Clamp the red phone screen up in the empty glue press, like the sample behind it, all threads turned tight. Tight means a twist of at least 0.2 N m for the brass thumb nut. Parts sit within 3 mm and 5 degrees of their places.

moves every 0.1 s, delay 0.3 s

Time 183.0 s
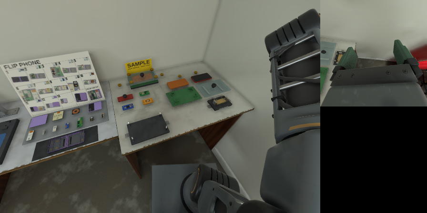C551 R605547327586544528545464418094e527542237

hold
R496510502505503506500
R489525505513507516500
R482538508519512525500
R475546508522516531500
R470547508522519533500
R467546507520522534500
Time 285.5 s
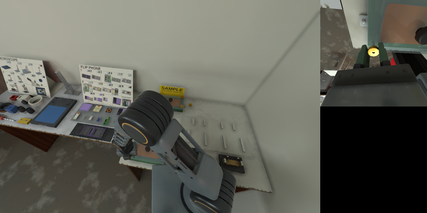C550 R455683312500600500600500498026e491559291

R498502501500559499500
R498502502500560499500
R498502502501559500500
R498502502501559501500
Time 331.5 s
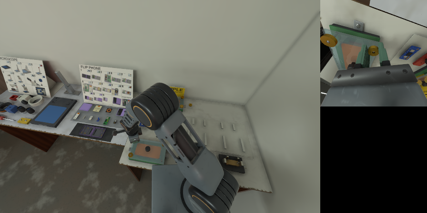C551 R460683335500600500482500598025e495564303

R500500500500509500500
hold
hold
hold
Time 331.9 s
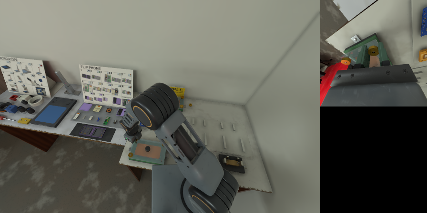C551 R460683335500600500549500587025e495563303

hold
hold
R500500500500475500500
R500500500500450500500
R500500500500442500500
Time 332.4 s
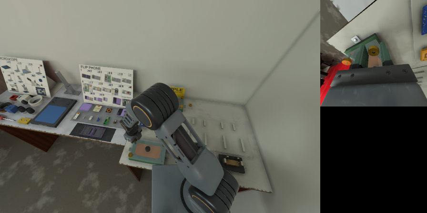C551 R460683335500600500550500587032e495564303

R501500500499442500500
R501500500499442500500
R500500500499441501500
R500500500500441501500
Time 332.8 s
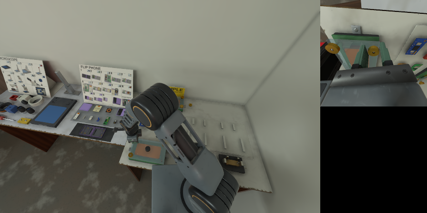C551 R460683335500600500482500598032e495564303

R500500500500442501500
R500500500499441500500
R500500501499441500500
R500500500500442501500
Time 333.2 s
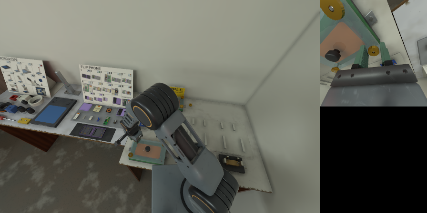C551 R460683335500600500412500547032e495564303

R500500500500442501500
R500500500500441500500
R500500500500441500500
R500500500499441500500
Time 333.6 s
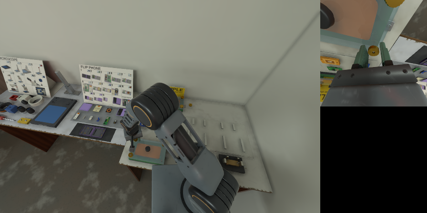C551 R460683335500600500408500461032e495564303

R500500500499441500500
R500500500500441501500
R500500500500441501500
R501499500500441500500
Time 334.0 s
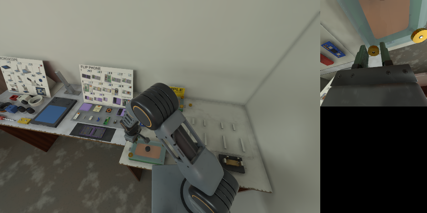C551 R460683335500600500473500404032e495564303

R501500500500441500500
R500500500499442500500
R500500500499442500500
R500500500500441501500
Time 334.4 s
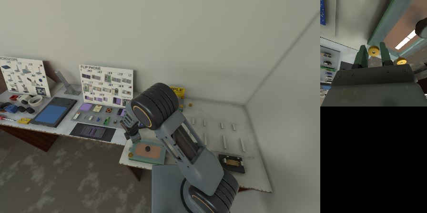C551 R460683335500600500559500419032e495564303

R500500500500441501500
R500500500500441501500
R500500500499446500488
R500500500500467500500
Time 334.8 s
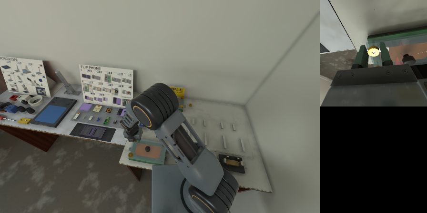C551 R460684335500600500600500496032e495564303

R500500500500489500500
R500499500500498500500
hold
hold
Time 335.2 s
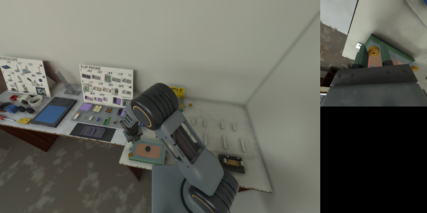C551 R460684335500600500583500556028e495564303

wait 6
R500498500500525500500
R500498500500550500500
R500498500500558500500
R500498500501558499500
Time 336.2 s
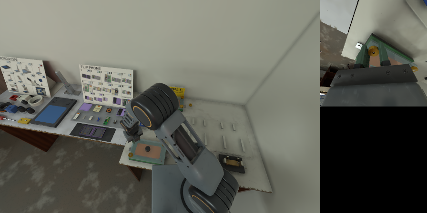C551 R460684335500600500586500552026e495564303

R500498500501559499500
R500499500500559500500
R500499500500559500500
R500499500500559499500
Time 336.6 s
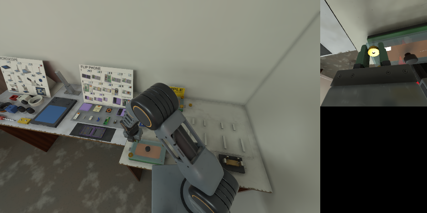C551 R460684335501600500595500467026e495564303

R500499500500558499500
R500499500501559500500
R500499500501559500500
R500499500500559500500
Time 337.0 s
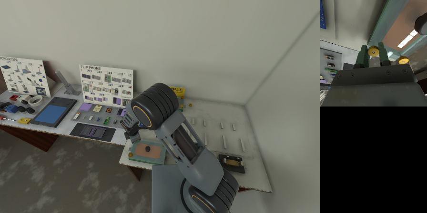C551 R460684335500600500533500406026e495564303

R500499500500559499500
R500499501500559499500
R500499501500558500500
R500499501501558500500
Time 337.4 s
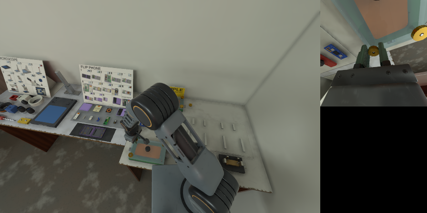C551 R460684335500600500447500415026e495564303

R500499500501559499500
R500499499500559499500
R500499499500559499500
R500499499501559499500
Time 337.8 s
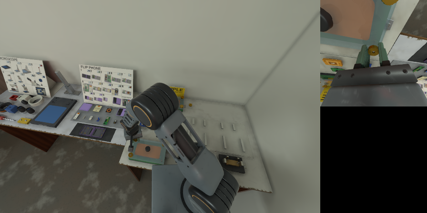C551 R460684336500600500401500488025e495564303

R500499500501558500500
R499499500500558500500
R499499500500559500500
R499499500501559500500
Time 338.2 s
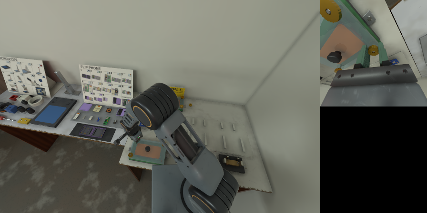C551 R460684335501600500429500571025e495564303

R499499500501559499500
R499499500500554500510
R499499501500534500508
hold
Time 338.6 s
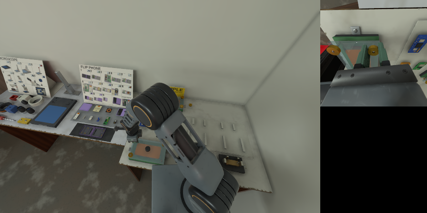C551 R460684335500600500511500599025e495564303

hold
R500501499500500500500
hold
R500500500
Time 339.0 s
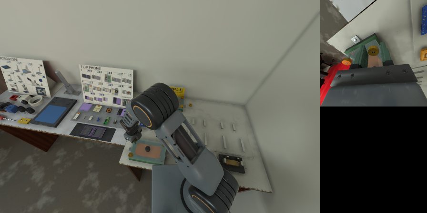C551 R460683336500600499550500587033e495564303

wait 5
R501500500
hold
hold
R500501500
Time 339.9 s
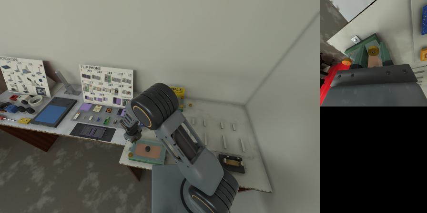C551 R460683335500600500550500587033e495564303

hold
hold
R500499500500475500500
R500499500500450501500
R500500500500442501500
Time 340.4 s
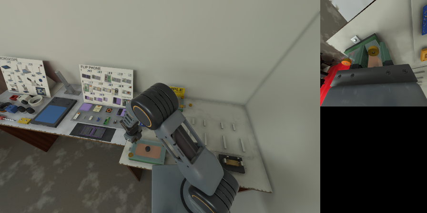C551 R460684335500600499550500587033e495564303

R501500500500442500500
R500500499499441500500
R500500500499441500500
R500500500500441501500
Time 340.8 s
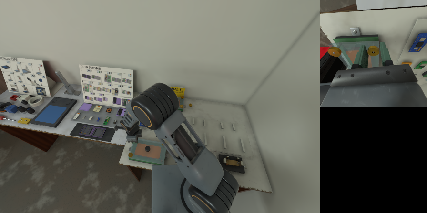C551 R460684336500600500493500600033e495564303

R500500500500442501500
R500500500499442500500
R500500500499441500500
R500500500500441501500
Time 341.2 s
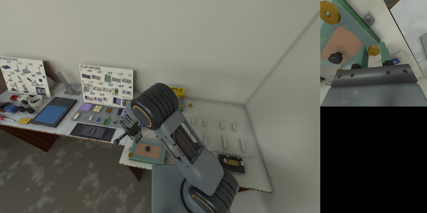C551 R460684335500600500417500556033e495564303

R501500500500441501500
R501500500500442500500
R500500500500441500500
R500500500499441500500
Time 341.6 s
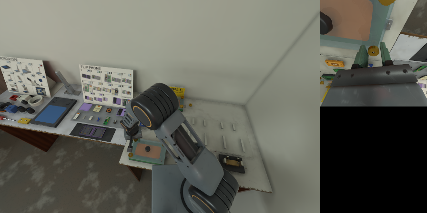C551 R460684335500600500404500471033e495564303

R500500500499442500500
R500500500500442501500
R500499500500441501500
R500499500500441500500
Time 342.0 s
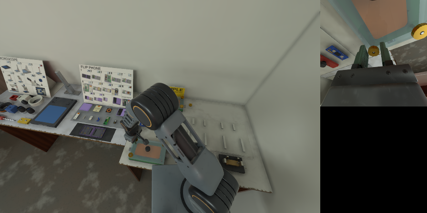C550 R460684335500600500463500407033e495564303

R500500500500441500500
R500500500499442500500
R500500500499442500500
R500500500500441501500
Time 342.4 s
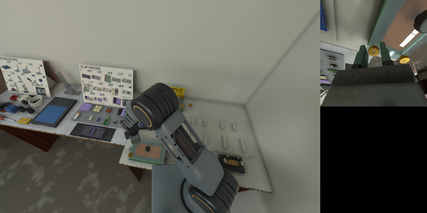C551 R460684335500600500550500413033e495564303

R500500500500441501500
R500500500500442500500
R500500500500446500488
R500500500499466500500
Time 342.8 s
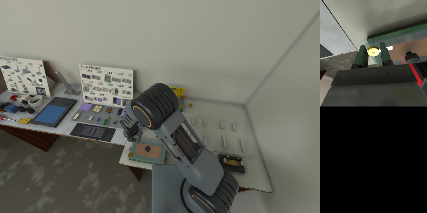C551 R460684335500600500599500485033e495564303

R501500500499488500500
hold
hold
hold
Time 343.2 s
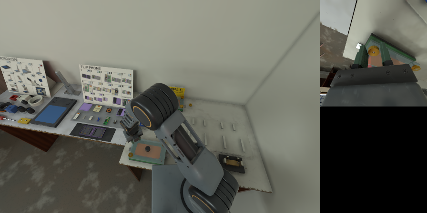C551 R460684335501600500584500555030e495564303

R500500500500501500494
hold
hold
R500500500501525500500
R500500500501550500500
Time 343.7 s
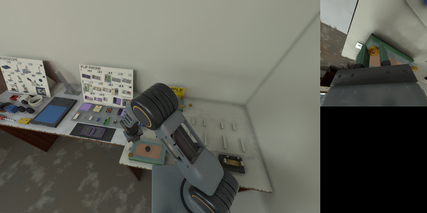C551 R460684335501600500583500556026e495564303

R500500500500558500500
R500500500500558500500
R500500500500558499500
R500500500500559499500
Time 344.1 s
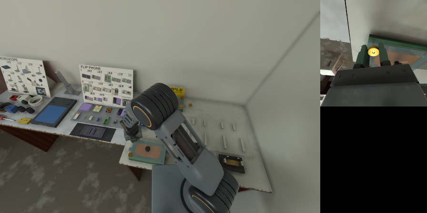C551 R460684335500600500599500511026e495564303

R500500500501559499500
R500500500501558499500
R500500500500559500500
R500500500500559500500
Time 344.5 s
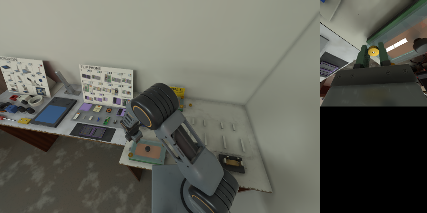C551 R460684335500600500571500429026e495564303

R500500500500559499500
R500500500500558499500
R500500500500559500500
R500500500501559500500
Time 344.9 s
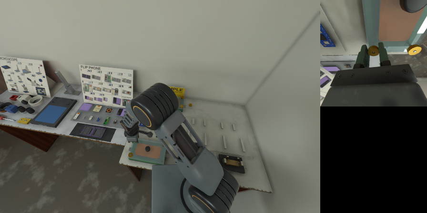C551 R460684335500600500489500401026e495564303

R500500500501559499500
R500500500500558499500
R500500500500558500500
R500500500501559500500
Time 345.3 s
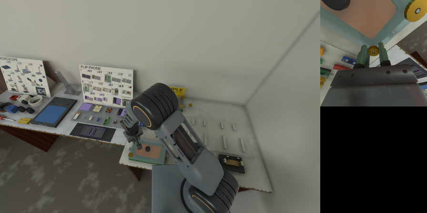C551 R460684335500600500415500447026e495564303

R500500500501559499500
R500500500500559499500
R500500500500559500500
R500500500501559500500
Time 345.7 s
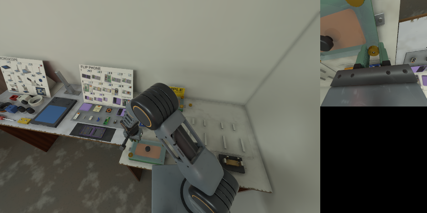C551 R460684335500600500405500533026e495564303

R500500500501558499500
R500500500500559499500
R500500500500559500500
R500500500500555500510
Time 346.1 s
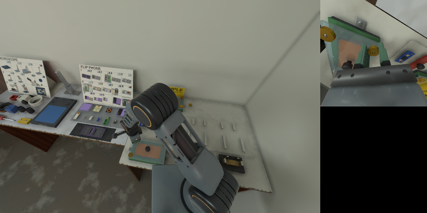C551 R460684335500600500466500594026e495564303

R500500500500534500507
R500500500500512500500
hold
hold
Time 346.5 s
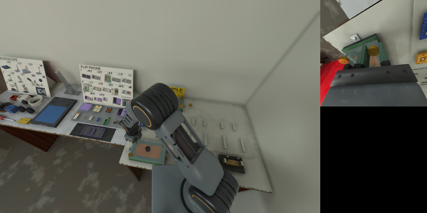C551 R460684335500600499546500589026e495564303

hold
hold
hold
R500500500500475500500
R500500500500450500500
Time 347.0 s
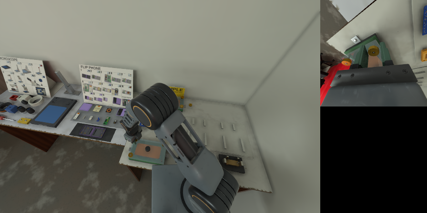C551 R460684335500600499550500587033e495564303

R500500500500442500500
R501500500500441501500
R501500500499442501500
R500499500499442500500
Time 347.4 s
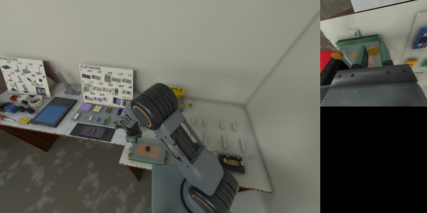C551 R460684335500600500504500600033e495564303

R500500500500441500500
R500500500500441501500
R500500500499441501500
R500500501499442500500
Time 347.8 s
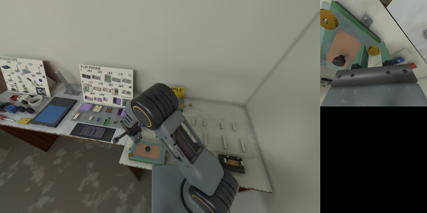C551 R460684335500600500425501566033e495564303

R500500500500442500500
R500500500500441501500
R500500500500441501500
R500500500500441500500
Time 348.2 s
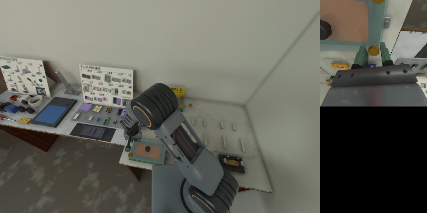C551 R460684335500600500402500482033e495564303

R500499500500442500500
R500499500499442500500
R501500500499441500500
R500501500500441501500
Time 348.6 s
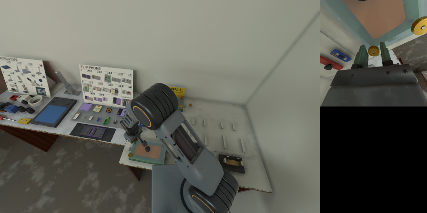C551 R460684335500600500453500412033e495564303

R500500500500442501500
R500500500500441500500
R500500500500441500500
R500500500499441500500
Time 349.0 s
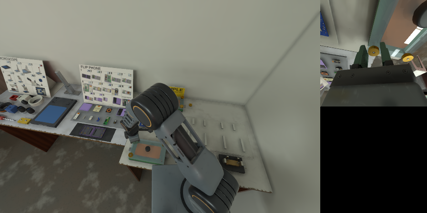C551 R460684335500600500539500408033e495564303

R500499500499441500500
R500500500500441501500
R500500500500441501500
R501500500500446500488
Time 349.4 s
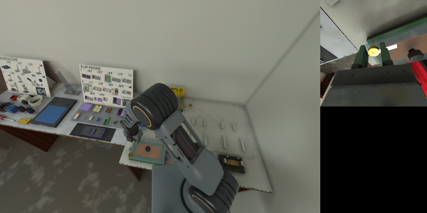C551 R460684335501600500596499474033e495564303

R500500500500466500500
R500500500
hold
hold
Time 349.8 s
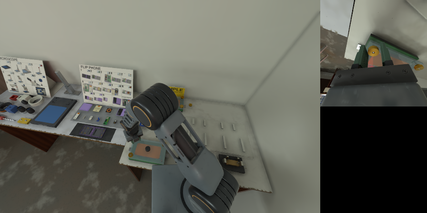C551 R460684335500600500585499553033e495564303

R500500500500500500500
R500500500500500500494
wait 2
R500500500500525500500
R500500500500550500500
R500500500500557500500
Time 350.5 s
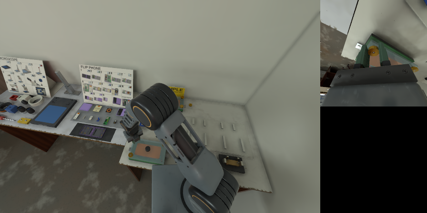C551 R460684335500600500583500556026e495564303

R500500500500558500500
R500500500500559499500
R500500500500559499500
R500500500500559499500
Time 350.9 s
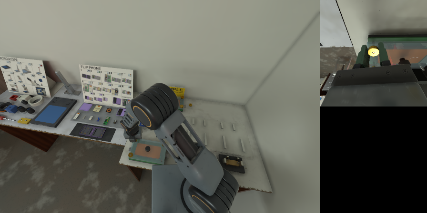C551 R460684335500600500599500489026e495564303

R500500500500558499500
R500500500500559499500
R500500500501559499500
R500500500501559499500
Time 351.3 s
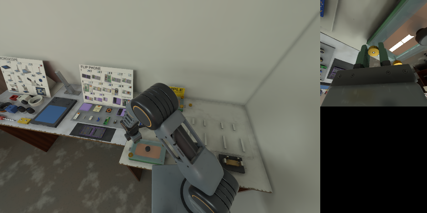C551 R460684335500600500553500415026e495564303

R500500500500558500500
R500500500500559500500
R500500500501559500500
R500500500501559500500
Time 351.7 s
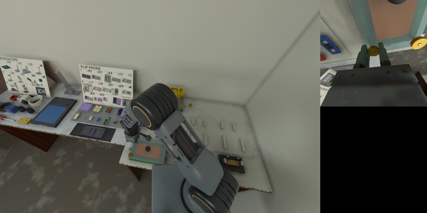C551 R460684335501600500467500406026e495564303

R500500500500558499500
R500500500500558499500
R500500500501558499500
R500500500501559500500
